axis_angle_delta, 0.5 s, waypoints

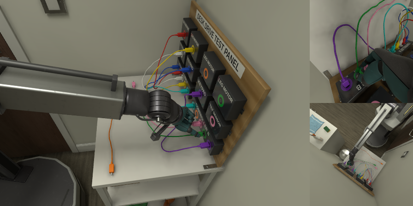R 867 212 90, 84 -14 -53, -23 79 -57, 0, tips 16 33 122, 17 60 122, 7 32 70, -8 29 63, -17 31 56. Base. Camera 758 -191 644, -7 69 -72, 99 13 2

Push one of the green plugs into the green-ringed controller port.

position: 0.8 0.0 0.1; gripper: 0.1; thumb: 0.4 3.3 -1.6; index: 0.6 -3.3 -1.5; middle: 0.0 0.1 0.0; ring: 0.0 0.1 0.0; little: 0.1 0.0 0.2
base: 0.0 0.0 0.0
